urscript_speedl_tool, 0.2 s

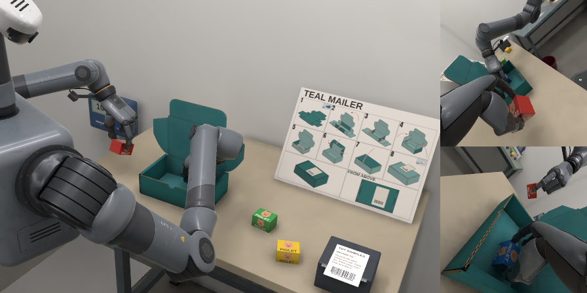R -23 762 1177, 14 95 27, -83 -3 55, 32, tips 16 13 123, 26 78 125, 6 45 63, -14 43 56. L -259 678 1256, 2 100 5, -88 0 48, 23, tips 17 -20 123, 26 -72 125, 6 -45 63, -14 -43 56. Base. Camera 801, 2 48 88, 100 -5 0

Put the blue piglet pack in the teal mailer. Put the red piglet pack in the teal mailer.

speedl(in_tool([-0.003, -0.007, 0.005, 0.00, 0.00, 0.00]), a=5) # right
rq_move(210) # right
set_thumb([-0.002, 0.010, -0.002]) # right
set_index([0.000, -0.011, -0.005]) # right
set_middle([0.000, 0.000, 0.000]) # right
set_ring([0.000, 0.000, 0.000]) # right
speedl(in_tool([0.001, 0.000, 0.002, 0.00, 0.00, 0.00]), a=5) # left
rq_move(235) # left
set_thumb([0.000, 0.000, 0.000]) # left
set_index([0.000, 0.000, 0.000]) # left
set_middle([0.000, 0.000, 0.000]) # left
set_ring([0.000, 0.000, 0.000]) # left
set_base([0.000, 0.000, 0.00])
